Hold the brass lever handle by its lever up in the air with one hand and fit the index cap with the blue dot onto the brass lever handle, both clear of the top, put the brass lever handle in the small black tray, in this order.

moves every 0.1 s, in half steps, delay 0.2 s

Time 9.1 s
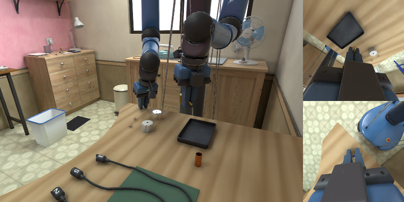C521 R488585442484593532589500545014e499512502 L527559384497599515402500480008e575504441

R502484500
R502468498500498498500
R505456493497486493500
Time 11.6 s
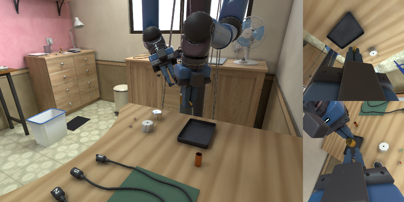C521 R521546400533557425406520473013e499514524 L527559384497599515402500480008e574504441

R524504459473484519500
R519504470486492511500
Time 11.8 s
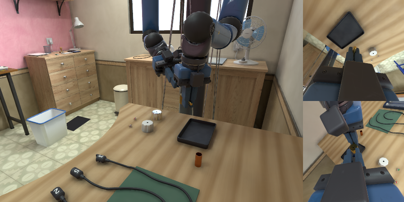C521 R524546396536549421408505462013e499514522 L527559384497599515402500480008e574504441

R511502482
R504500491
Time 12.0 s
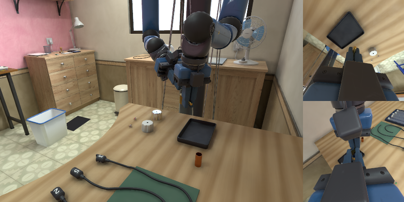C521 R527546391537544418410496457013e499514519 L527559384497599515402500480008e574504441

hold
R500500502
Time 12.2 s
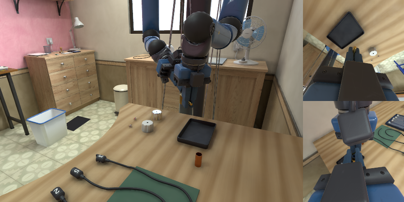C521 R527546390537544418410495457013e499514517 L527559384497599515402500480008e575504441

hold
hold
R500502498
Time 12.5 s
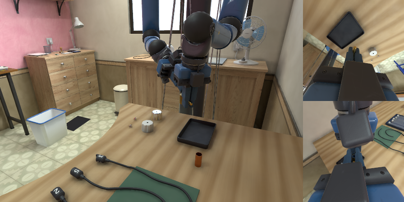C521 R527546390537544418410495457013e499514517 L527559384497599515402500480008e575504441

R500504498
R500506498
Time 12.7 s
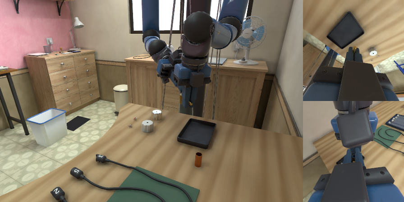C521 R527547390537544418410495457013e499514517 L527559384497599515402500480008e574504441

R500508500
hold
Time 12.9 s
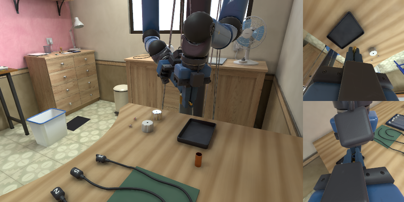C521 R527547389537544418410496457013e499514517 L527559384497599515402500480008e575504441

hold
hold
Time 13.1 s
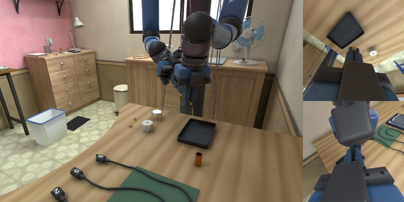C521 R527548389537544418410496457014e499514517 L527559384497599515402500480008e575504441

R500502500500500500493
R500506500500500500493
R500510500500500500493
R500512502
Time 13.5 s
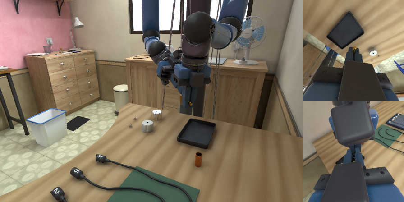C521 R527548389537544418410496457013e499514517 L527559384497599515402500480008e575504441

R500514502
R500516502
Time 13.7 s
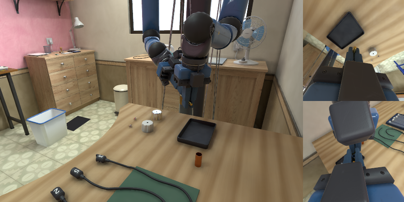C521 R527549389537543418410496457013e499514517 L527559384497599515402500480008e575504441

hold
hold
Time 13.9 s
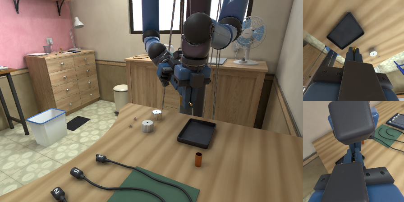C521 R527550389537543418410496457013e499514517 L528560384497599514402500480008e575504441

R500510500
hold
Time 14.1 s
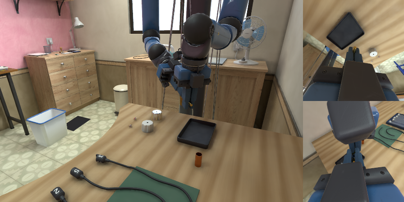C521 R527550389537543418410496457013e499514517 L527560384497599514402500480008e575504442

R500508500
R500500500
R500494500
R500494500
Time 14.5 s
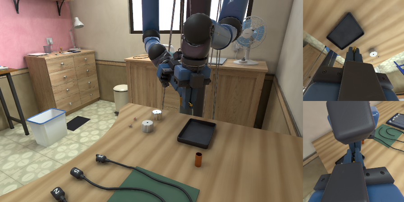C521 R527550389537543418410496457013e499514517 L527560384497599514402500480008e575504441

hold
hold
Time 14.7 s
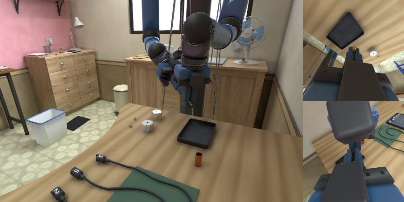C521 R527549389537544418410496457013e499514517 L527559384497599515402500480008e575504441

R500500502500500500540
R500500502500500500540
R500500502500500500540
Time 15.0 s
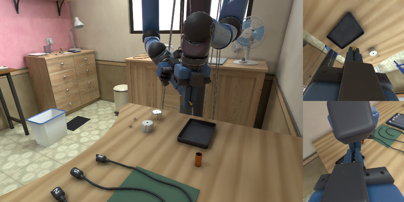C521 R527549389537544418410496457013e499514517 L527559384497599515402500480008e575504441

R500500500502500500540
R500500500502500500540
R500500500500500500528
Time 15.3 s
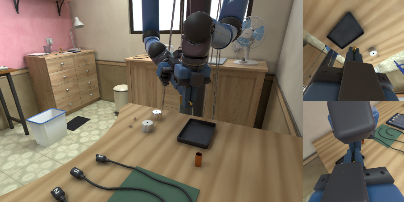C521 R527549389537544418410496457025e499514517 L527559384497599515402500480008e575504441

hold
hold
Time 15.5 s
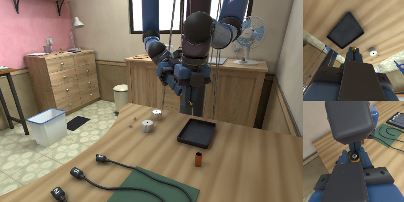C521 R527549389537545418410496457053e499514517 L527559384497599515402500480008e574504441

hold
hold
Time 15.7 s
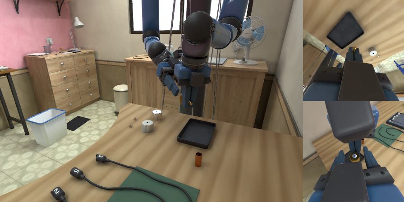C521 R527549389537544418410496457060e499514517 L527559384497599515402500480008e574504441

R494500503502506479500
R491502504504514456500
R489508506503516444500
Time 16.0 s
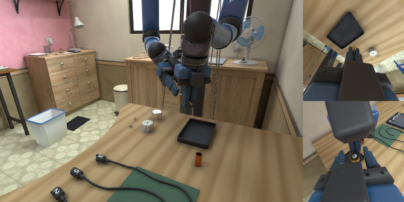C521 R527549389537544418409498458060e499514517 L527559384497599515402500480008e574504441

R489508506500518439500
R489510506500518439500
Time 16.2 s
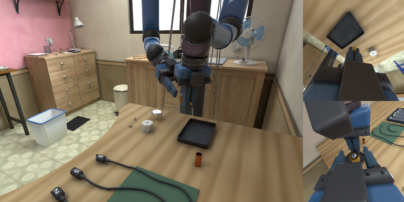C521 R526549390540538416408516463060e499514518 L527559384497599515402500480008e575504441

R493510505501514441500
R496510503501512441500
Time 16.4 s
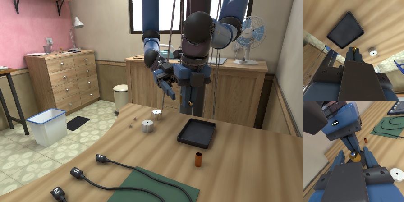C521 R524551391542526413414542471060e499514519 L527559384497599515402500480008e575504441

R500510500502510438500
R504512497508508427500
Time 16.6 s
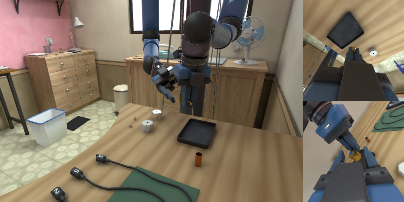C521 R524552391543517411425561475060e499514518 L527559384497599515402500480008e574504441

R507512495514506416500
R511508492521504419500
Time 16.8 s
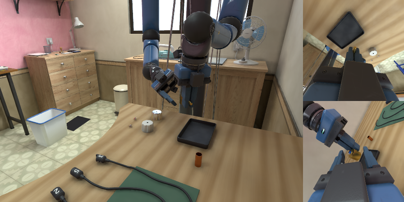C521 R524554391543508410443579479060e499514515 L527559384497599515402500480008e575504441

R514504489527502430500
R513502491524500446500
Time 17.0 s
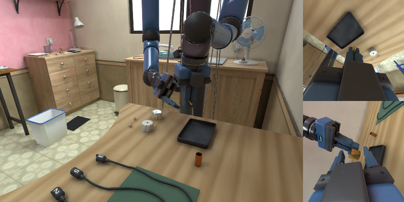C521 R525555390543502410464592484060e499514512 L527559384497599515402500480008e574504441

R509500496517500464460
R506500499508500480460
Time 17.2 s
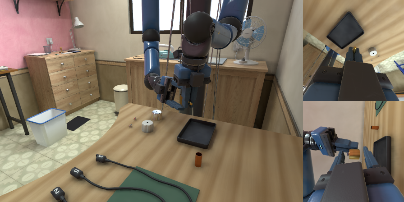C521 R526555389543500410487599494060e499513510 L527559384497599515402500480008e574504441

R502498500503500493460
hold
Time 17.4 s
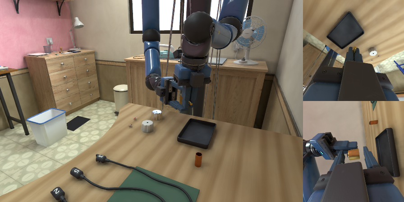C521 R527556388543500410500600500060e499513509 L527559384497599515402500480008e575504441

hold
R500500500500500500460
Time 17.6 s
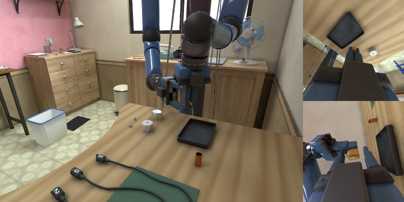C521 R527555388543500410500600500049e499513510 L527559384497599515402500480008e575504441

R500502502500500500463
hold
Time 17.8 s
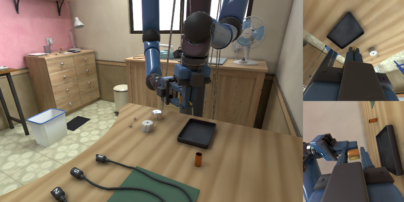C521 R527555388543500410500600500033e499513509 L527559384497599515402500480008e574504441

hold
hold
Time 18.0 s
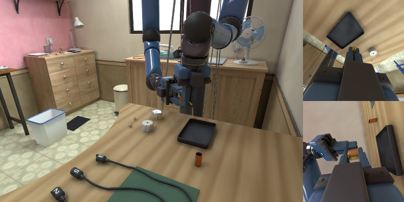C521 R527555388543500410500600500031e499513509 L527559384497599515402500480008e574504441

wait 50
R500500500500500500517
hold
hold
hold
hold
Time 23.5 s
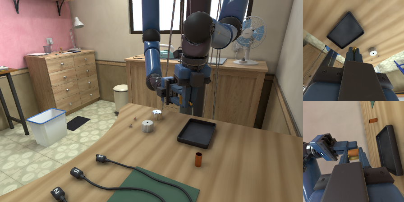C521 R527555388543500410500600500033e499513509 L527559384497599515402500480008e574504441

hold
R500498502
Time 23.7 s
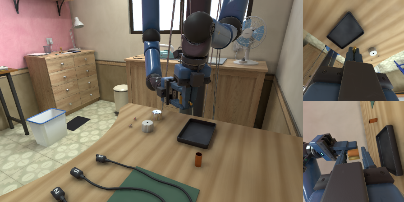C521 R527556388543500410500600500048e499513509 L527559384497599515402500480008e574504441

R498498509
R493500518
R485500529
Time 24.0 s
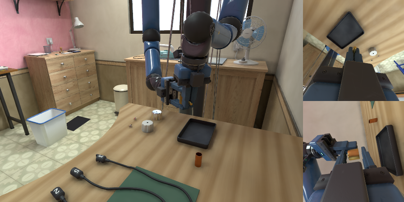C521 R527555389543500410500600500048e499514510 L527559384497599515402500480008e575504441

R480498543
R477500549 L512506500
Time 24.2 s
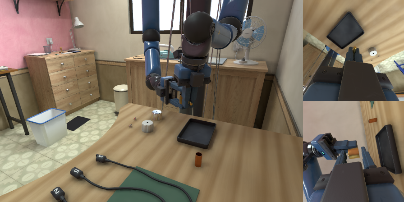C521 R526555391543500410500600500048e499514513 L527559384497599515402500480008e575504441

R475500552 L527516501
R478498545 L536536499
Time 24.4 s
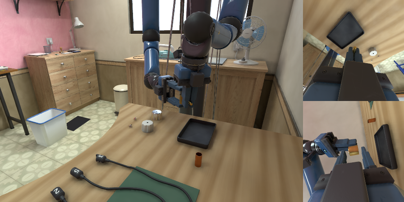C521 R524555396543500410500600500048e499514519 L528559384497599515402500480008e575504441

R485498536 L538554499
R490500520 L533564500
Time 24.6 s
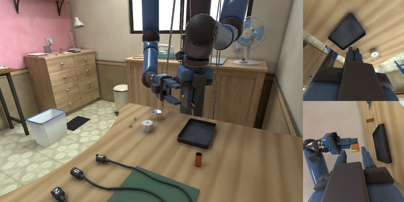C521 R521556402543500410500600500048e499514524 L531561384497599515402500480008e577505442

R495500507 L522560498
L512546498
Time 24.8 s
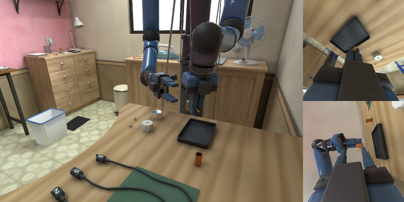C521 R520555405543500410500600500048e500514526 L535568384497599515402500480008e579506443

L504530501
L500514502
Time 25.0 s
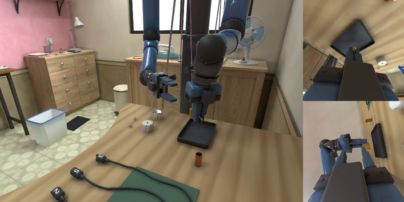C521 R519555405543500410500600500048e500514526 L537575384497599515402500480008e579506443

hold
hold
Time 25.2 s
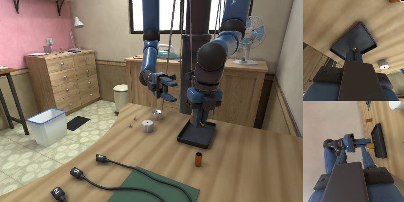C521 R519555405543500410500600500048e500514526 L538578384497599515402500480008e579506443

hold
L500500500
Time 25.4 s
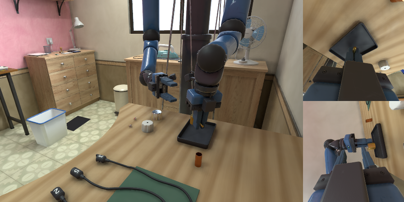C521 R519555405543500410500600500048e500514526 L538578384497599515402500480008e579506443

L502506500
L506522501
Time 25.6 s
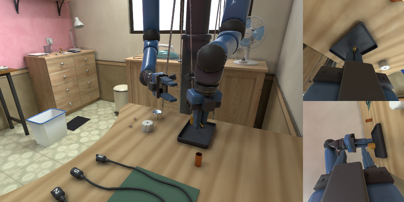C521 R519555405543500410500600500048e500514526 L538578384497599515402500480008e579506443

L510532500
L506528501
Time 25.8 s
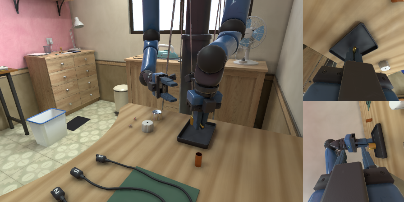C521 R519555405543500410500600500048e500514526 L538580384497599515402500480008e579506443

L502518500
L500510500
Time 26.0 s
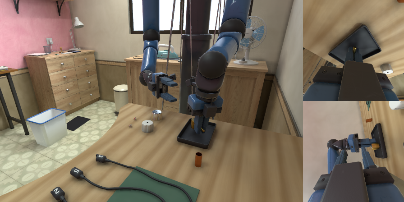C521 R519555405543500410500600500048e500514526 L539584384497599515402500480008e579505442

L500506500
hold
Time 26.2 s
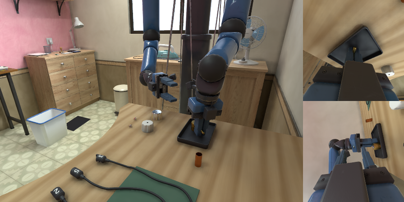C521 R519555405543500410500600500048e500514526 L539585384497599515402500480008e579505442

hold
L500502500500500500518
